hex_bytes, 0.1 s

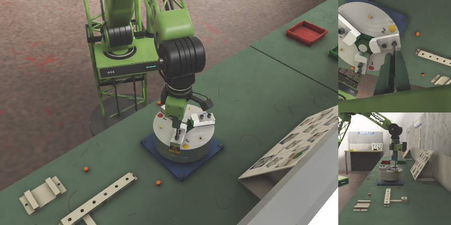R 38 648 572, 0 100 0, -24 -1 -97, 5. Base. Camera 838, 2 72 70, 100 -2 0

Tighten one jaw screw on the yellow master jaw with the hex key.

8047FB7FF8067FB9F3FFF800800800
